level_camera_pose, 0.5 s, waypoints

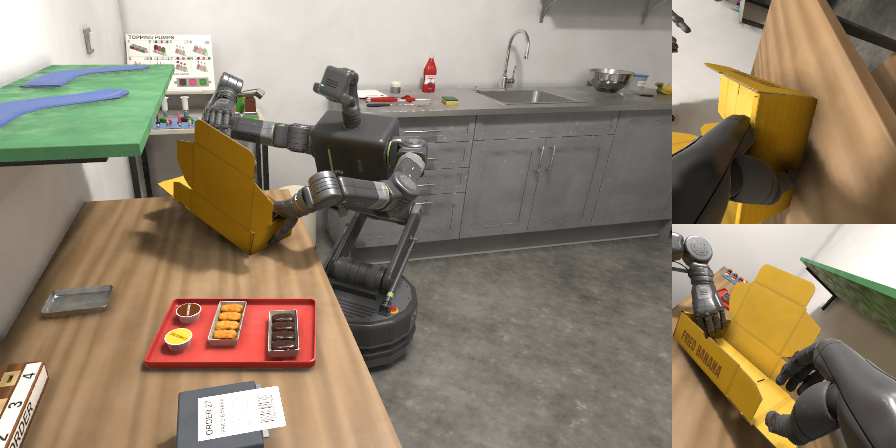R -325 391 1436, -2 91 -42, -1 -42 -91, 31, tips 15 24 125, 21 69 125, 4 70 125, -12 71 122, -28 72 109. L -161 573 1135, -51 81 -27, 53 5 -85, 3, tips 20 -44 123, 21 -65 126, 4 -59 125, -12 -54 121, -27 -58 109. Base. Camera 595, 1 42 91, 100 -2 0
R419598609498591458499458409031t500500500i500500500m500500500r500500500l500500500 L460643534449581473553505415003t500500500i500500500m500500500r500500500l500500500 B500500500

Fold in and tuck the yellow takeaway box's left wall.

R411600599505590457516457411019t500507499i500495500m500495500r500494500l500495500 L460644534449582473552505415000t496484493i500513497m500503498
